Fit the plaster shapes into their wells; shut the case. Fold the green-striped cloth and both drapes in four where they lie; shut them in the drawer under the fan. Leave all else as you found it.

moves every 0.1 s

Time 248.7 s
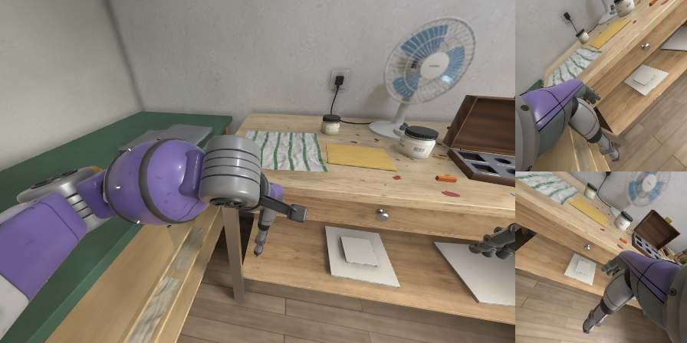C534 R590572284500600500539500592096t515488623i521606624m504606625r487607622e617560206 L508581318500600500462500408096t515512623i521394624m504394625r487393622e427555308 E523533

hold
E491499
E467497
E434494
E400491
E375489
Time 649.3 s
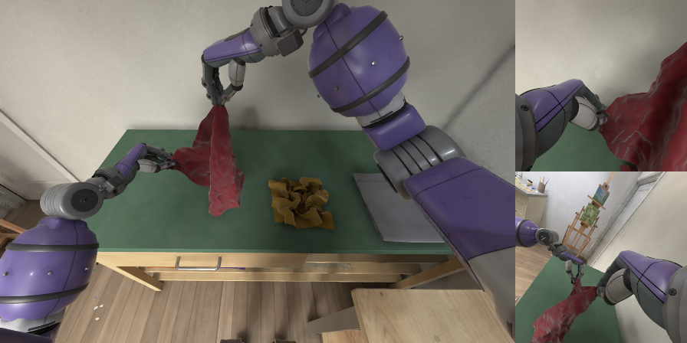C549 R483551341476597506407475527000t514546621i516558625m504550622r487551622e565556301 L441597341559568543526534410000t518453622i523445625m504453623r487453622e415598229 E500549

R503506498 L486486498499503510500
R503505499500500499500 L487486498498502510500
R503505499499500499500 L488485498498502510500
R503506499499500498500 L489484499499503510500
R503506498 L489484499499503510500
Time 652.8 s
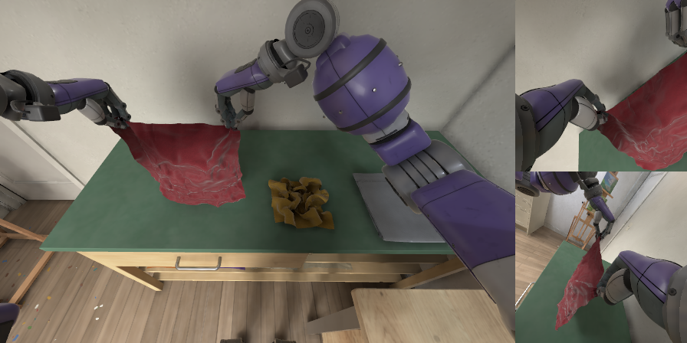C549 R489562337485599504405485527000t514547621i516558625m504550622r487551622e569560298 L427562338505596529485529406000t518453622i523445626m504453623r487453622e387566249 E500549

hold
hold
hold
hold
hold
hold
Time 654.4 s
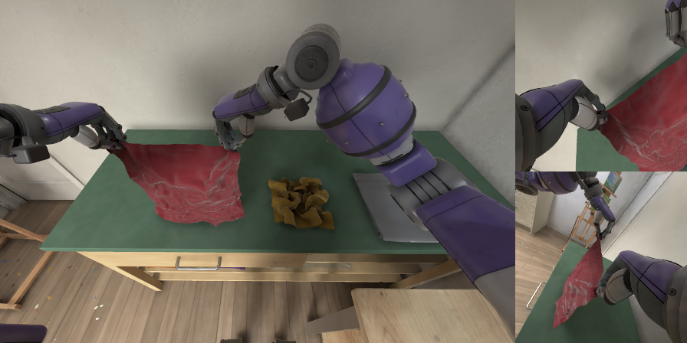C549 R489569327486599504405485527000t514547621i516558625m504550622r487551622e573566294 L426569327505595530485530406000t518453622i523445626m504453623r487453622e387571237 E500549

R500513508501500500500 L500513508
R500512512502500500500 L500513512
R500511514 L500511515
R500511515502500500500 L500510516501500500500
R500511515 L500511515
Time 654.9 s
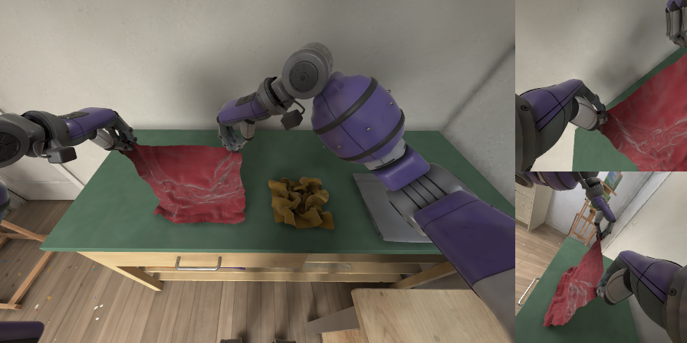C549 R489575333486599507405485527000t514547621i516558625m504550622r487551622e573568292 L427575334505595530485531406000t518453622i523445626m504453623r487453622e389573239 E500549

R500511516502500500500 L500511516
R500510516 L501510516
R500510517502501500500 L500509517501500500500
R500509517503501500500 L500508517
R500508517503500500500 L500508517501500500500
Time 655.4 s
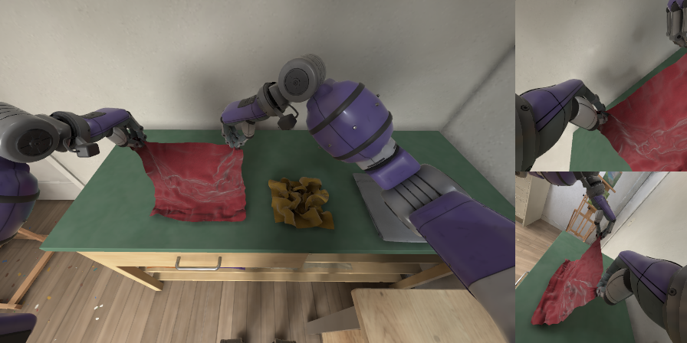C549 R489581342486599510405484527000t514547621i516558625m504550622r487551622e571569293 L427580343505595531485531406000t518453622i523445626m504453623r487453622e392576244 E500549

R500506517503500500500 L500507518
R500506518503500500500 L500506518501500500500
R500506518503500500500 L501505518
R501506518503500500500 L501506518501500500500
R500505518503500500500 L500506518501500500500
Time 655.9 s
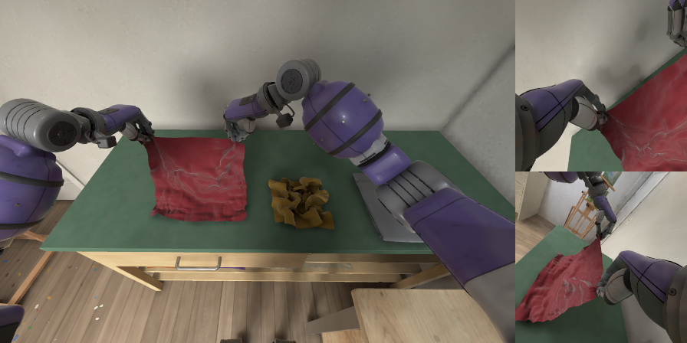C549 R489584352486598515405483525000t514547621i516558625m504550622r487551622e568568294 L427584352505595532485532407000t518453622i523445626m504453623r487453622e395577251 E500549

R500506518503500501500 L500506518502500500500
R500507518503500500500 L500506518
R501506518503500500500 L500506518
R500505518503500500500 L500506518
R500506518503501500500 L500506519501500500500
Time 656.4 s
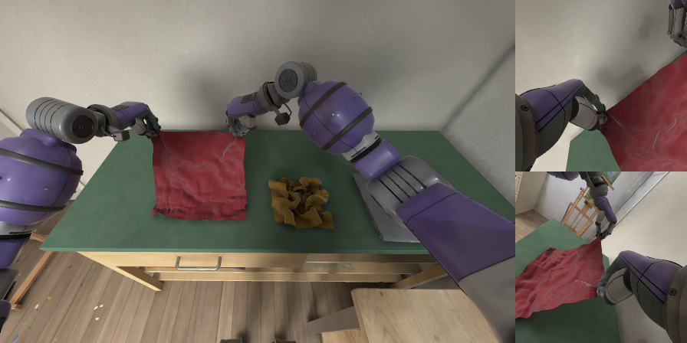C549 R489587362486597520405481525000t514547621i516558625m504550622r487551622e565567296 L427587362505594533485534407000t518453622i523445626m504453623r487453622e399579257 E500549

R500507517503500500500 L500507518
R500508517503500500500 L500507517501500500500
R500509516503500500500 L501509515
R500510514 L501510514501500500500
R500512513502500500500 L500513513
